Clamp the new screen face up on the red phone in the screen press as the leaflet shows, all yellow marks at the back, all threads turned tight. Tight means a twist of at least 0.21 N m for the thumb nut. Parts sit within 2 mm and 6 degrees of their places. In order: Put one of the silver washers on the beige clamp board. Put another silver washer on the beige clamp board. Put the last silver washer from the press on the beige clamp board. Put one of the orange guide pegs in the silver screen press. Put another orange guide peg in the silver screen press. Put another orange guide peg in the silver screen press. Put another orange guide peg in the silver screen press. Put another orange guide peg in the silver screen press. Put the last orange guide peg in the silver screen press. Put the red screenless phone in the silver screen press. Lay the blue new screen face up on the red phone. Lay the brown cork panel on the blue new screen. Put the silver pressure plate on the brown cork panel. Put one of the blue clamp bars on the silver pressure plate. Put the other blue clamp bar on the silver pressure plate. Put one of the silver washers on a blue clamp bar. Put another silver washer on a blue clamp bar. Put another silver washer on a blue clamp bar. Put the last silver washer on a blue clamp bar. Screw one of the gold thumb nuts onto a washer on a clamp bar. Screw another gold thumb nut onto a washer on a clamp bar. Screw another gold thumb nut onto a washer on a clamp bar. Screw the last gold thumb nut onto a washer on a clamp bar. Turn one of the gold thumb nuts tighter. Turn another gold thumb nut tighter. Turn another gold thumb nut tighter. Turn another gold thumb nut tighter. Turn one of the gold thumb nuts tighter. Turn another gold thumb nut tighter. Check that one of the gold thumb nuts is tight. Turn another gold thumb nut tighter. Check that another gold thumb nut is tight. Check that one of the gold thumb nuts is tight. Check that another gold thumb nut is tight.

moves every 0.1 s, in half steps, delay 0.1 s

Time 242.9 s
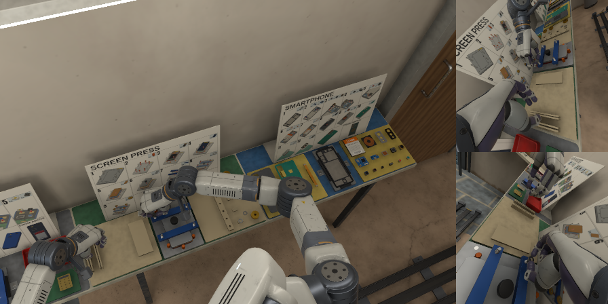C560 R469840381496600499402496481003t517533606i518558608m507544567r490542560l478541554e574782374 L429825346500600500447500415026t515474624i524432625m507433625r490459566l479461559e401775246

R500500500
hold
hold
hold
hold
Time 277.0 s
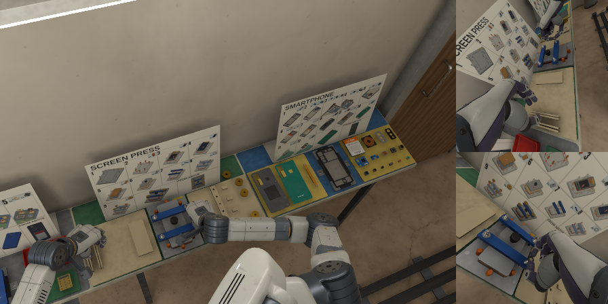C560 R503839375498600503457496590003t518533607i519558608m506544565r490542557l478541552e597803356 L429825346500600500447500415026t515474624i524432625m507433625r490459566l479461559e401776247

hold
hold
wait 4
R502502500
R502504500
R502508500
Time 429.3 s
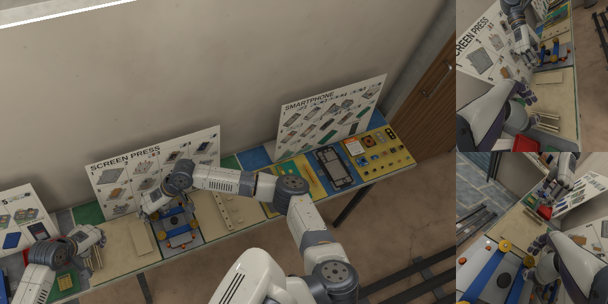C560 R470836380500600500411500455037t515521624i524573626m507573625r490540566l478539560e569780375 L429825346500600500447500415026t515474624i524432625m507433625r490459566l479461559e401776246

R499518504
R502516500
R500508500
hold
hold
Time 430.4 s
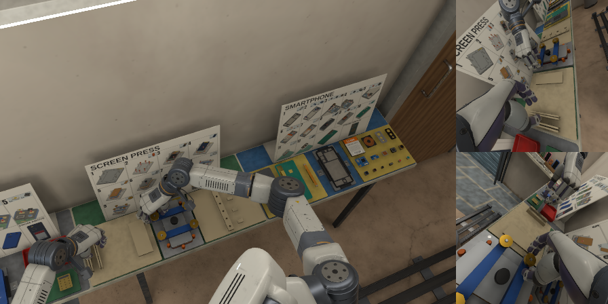C560 R470839380500600500411500454037t515521624i524573626m507573625r490540566l478539560e568781374 L429825346500600500447500415026t515474624i524432625m507433625r490459566l479461559e401776246

hold
Rt500512500i500487500m500488500
hold
Rt500505500i500497499m500495500
Rt501508497i499496497m499498497r500500499l500500499
Rt502522492i498489496m499492495r500500497l500500497
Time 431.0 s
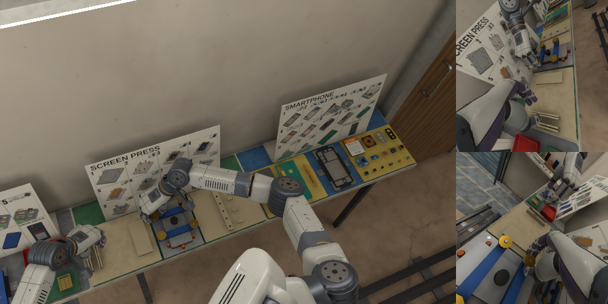C560 R470839380500600500411500454024t515527625i524566626m507566626r490540566l478539559e568781374 L429825346500600500447500415026t515474624i524432625m507433625r490459566l479461559e401776246

Rt504534485i497482494m499485492l501500497
R500498500500516500500t504532486r500500497
R500498500502546500500t504533485i497479493m500483493r500500497l501501498
R500498500502570500500l500500498
R500498500502576502500r500500497l500500498
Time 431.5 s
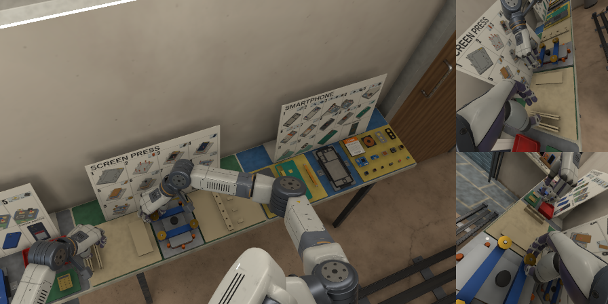C560 R470839380501600500404501470020t513531623i524565625m506565624r490540561l479540556e573782374 L429825346500600500447500415026t515474624i524432625m507433625r490459566l479461559e401776246

R500500500500572502500t507533485l500500498
R500500500500570500500t509533485i497481493r500501497l500501498
R500500500500566500500
R500500500500566500500l500501498
R500498500500564500500t510533485r500501499e489526482
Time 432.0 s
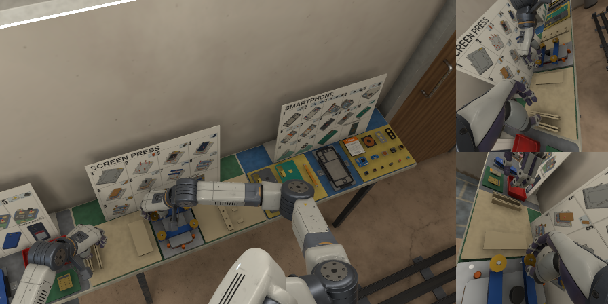C560 R470839380500600500404500527019t512531623i525564625m507566624r490541558l479541553e576787372 L429825346500600500447500415026t515474624i524432625m507433625r490459566l479461559e401776246

R500498500500564500500
R500498500500562500500
R500498500500560500500r499501499l500501499
R498498500500560498500
R498498500500560498500t512533485r499501499
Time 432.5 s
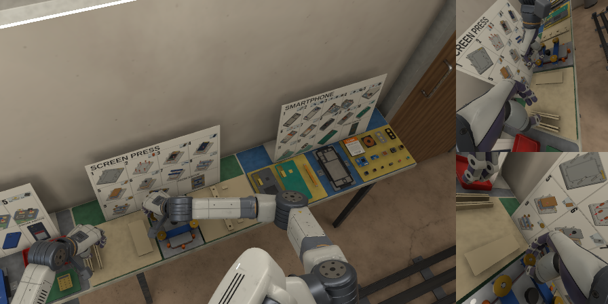C560 R470839380500600500429500571019t510531623i525564625m507565624r490542556l478542551e571794366 L429825346500600500447500415026t515474624i524432625m507433625r490459566l479461559e401776246

R500498500502550498500e462514482
R500498500502538500500t517533485r500501500
R502498500500526500500
R500500498500494500500t520532486i496484494
R498500498
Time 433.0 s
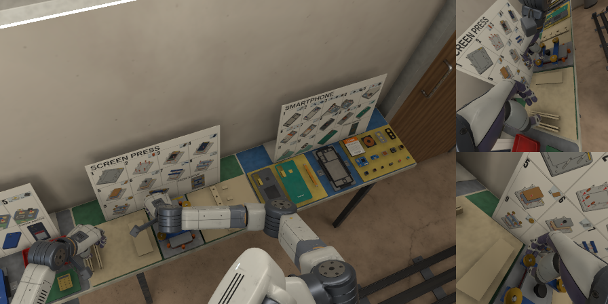C560 R470839380499600500456500590017t507532623i526563625m507564624r490543556l478542551e566796363 L429825346500600500447500415026t515474624i524432625m507433625r490459566l479461559e401776247

R498500498500488500500t521532485i495482493m499486494
hold
hold
Rt513522492i496487496m499492497
Rt503505499i499497499m500498499
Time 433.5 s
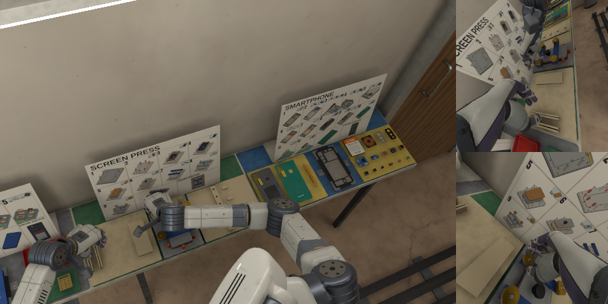C560 R470839380499600500448499586019t509530623i526564625m506563624r490543556l478542551e567796364 L429825346500600500447500415026t515474624i524432625m507433625r490459566l479461559e401776247

R496498497t500498500i500501500m500502500
Rt501497500i500504500m501504500
Rt502493500i500507500m501506500r500500501l500499501
Rt505491501i499509500m500510501r500498503l500498503
Rt506493501i498505500m500509501r500498506l500499503
Rt504497501i498501500m500503501r500500504l501498505
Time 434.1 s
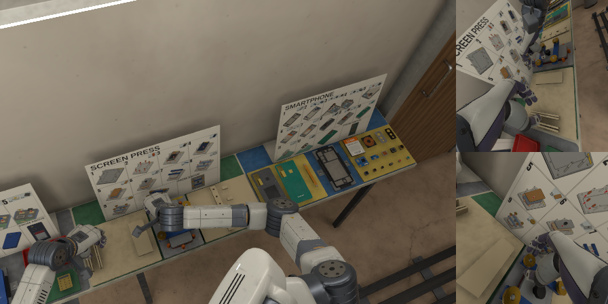C560 R470839380499600500449499586039t513520624i525574625m506574625r490541559l478541553e567796364 L429825346500600500447500415026t515474624i524432625m507433625r490459566l479461559e401776246

Rt502500500m500499500r500500502l501500504
Rr500500502
Rl500500502
Rr500500502
R500496500r500500502l500500501
R500486500r500500502l501500501
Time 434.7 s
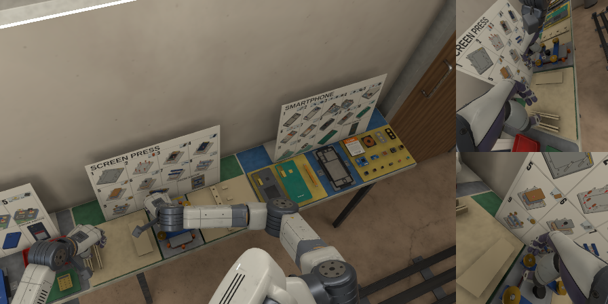C560 R470839380500600500449500586038t514520624i524573625m507573625r490541564l478540558e567796364 L429825346500600500447500415026t515474624i524432625m507433625r490459566l479461559e401776246

R504480499500494500500
R519484497500476500500r500499501
R533492495500456500500r500499501l500499501
R548494493500440500500
R554494492500430500500e592464531
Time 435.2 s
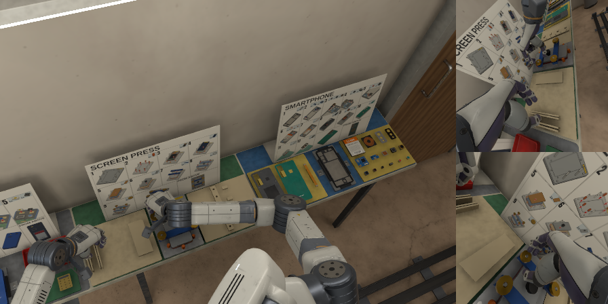C560 R475836379500600500430499571040t514520624i525578626m507573625r490540566l479539560e576793367 L429825346500600500447500415026t515474624i524432625m507433625r490459566l479461559e401776246

R558496491498424500500
R560496489498422500500
R556494491498424500500
R556494491498424500500
R556496491498424500500
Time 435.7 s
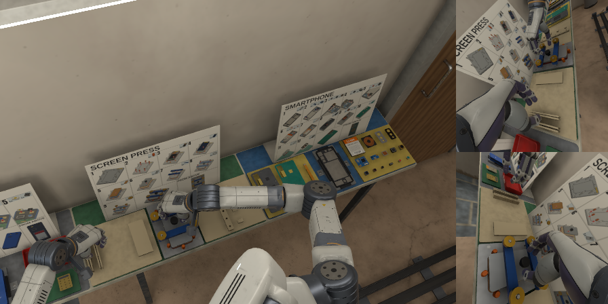C560 R489834377500600500401500516038t514520624i524573625m507573625r490540566l479539560e595782374 L429825346500600500447500415026t515474624i524432625m507433625r490459566l479461559e401776246

R558496493498424500500
R556496493498426502500
R550498492498430502500
R538510492498446500500
R525520496498466500500
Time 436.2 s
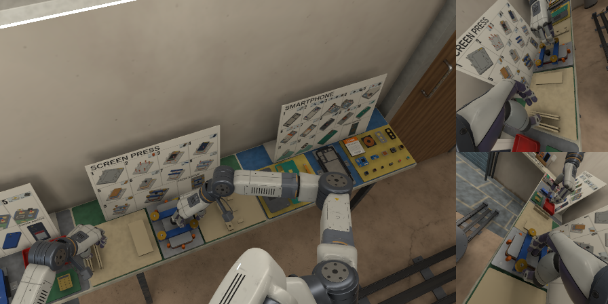C560 R501834375500600500408500460038t514520624i524573625m507573625r490540566l479539560e602775375 L429825346500600500447500415026t515474624i524432625m507433625r490459566l479461559e401776246

R512524498498484500500
R504522501
R500514500
R500510500
hold
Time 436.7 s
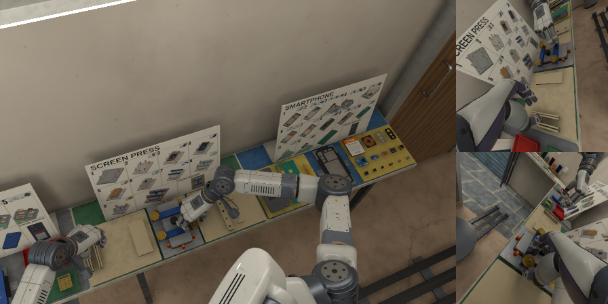C560 R503838375500600499412499453038t514520624i524573625m507573625r490540566l479539560e602777375 L429825346500600500447500415026t515474624i524432625m507433625r490459566l479461559e401776246

hold
hold
Rt501508500i500492500m500492500
Rt501511500i500488500m500488500
Rt500511500i500489500m500489500
Rt500504499i499498499m500498499
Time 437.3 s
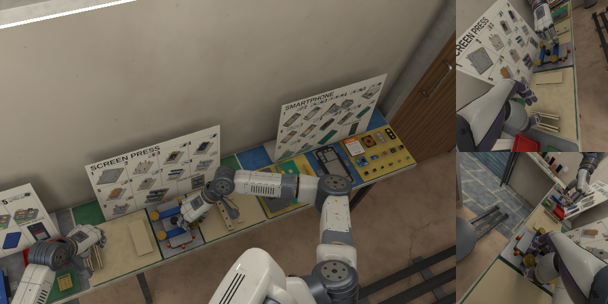C560 R503839374500600499412499453023t515527624i524565626m507566626r490540566l479539560e602777375 L429825346500600500447500415026t515474624i524432625m507433625r490459566l479461559e401776246

Rt502518494i498493497m499493496r500500498l501501498
Rt503531487i497487495m499487493r500500497
R500500500500510500500t504534485i497484494m499484492r500500497l501500497
R498500500502538498500t504534485i497481493m499481492r500500497l500500497
R498498500502564498500r500500497
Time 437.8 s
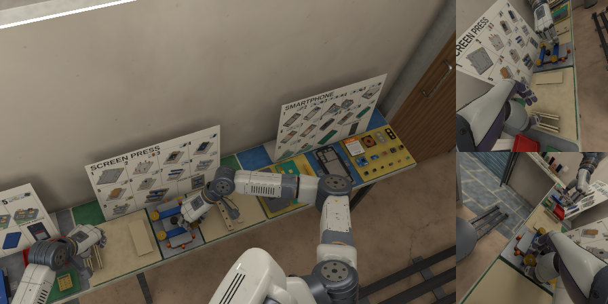C560 R503839374500600499410500457020t515530624i523564625m506566625r490540563l479539557e603777374 L429825346500600500447500415026t515474624i524432625m507433625r490459566l479461559e401776247

R498498502500576500500r500500497l500500498
R499500504500576502500i497483494r500500497l501501498
R499500504500570500500t511534485i497484494l501501498
R499498506502562500500t513534485r500501497l500501498
R499498506502546500500t515533486l500500498
